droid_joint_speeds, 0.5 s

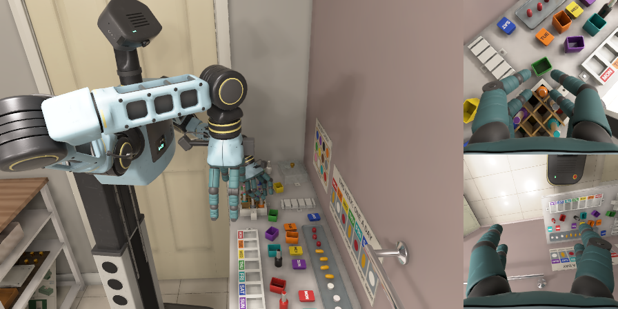R joints -2 122 23 118 -53 91 126, 365 -304 456, 0 0 -100, 0 100 0, 112, tips 19 -66 131, 19 66 131, -19 66 131, -19 -66 131. L joints -20 47 -12 122 42 -52 82, 401 220 90, 45 -34 -82, -60 -80 0, 29, tips 18 22 131, 19 -22 131, -19 -22 131, -19 23 131. Torso joints 865. Base. Camera 468 -841 831, -15 87 -46, 99 14 -5

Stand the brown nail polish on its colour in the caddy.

[0.00, 0.00, 0.00, 0.00, 0.00, 0.00, 0.00, 0.00, 0.000, 0.000, 0.000, 0.000, 0.000, 0.000, 0.000, 0.000, 0.000, 0.000, 0.000, 0.000, -0.85, 0.08, 0.88, 0.13, 0.19, 0.08, 0.15, 0.75, 0.000, 0.000, 0.000, 0.000, 0.000, 0.000, 0.000, 0.000, 0.000, 0.000, 0.000, 0.000, 0.000, 0.000, 0.000, 0.000]
